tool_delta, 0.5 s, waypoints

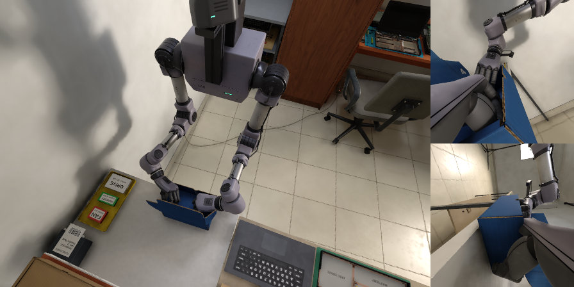R -201 1073 354, -7 66 -75, 97 -14 -21, 26, tips 15 26 124, 22 67 126, 5 67 125, -13 68 122, -33 68 110. L -61 1087 361, -33 94 7, 92 34 -18, 0, tips 21 -45 81, 21 -50 125, 5 -44 74, -11 -40 66, -27 -37 60. Base. Camera 1921, 1 84 54, 100 -1 0

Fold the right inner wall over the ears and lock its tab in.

R505500497499500499487t500506500i499490499m500493500r500492500l502491500 L503503504499500500500t500500500i500496501m500501500r500500500l500500500 B500500500
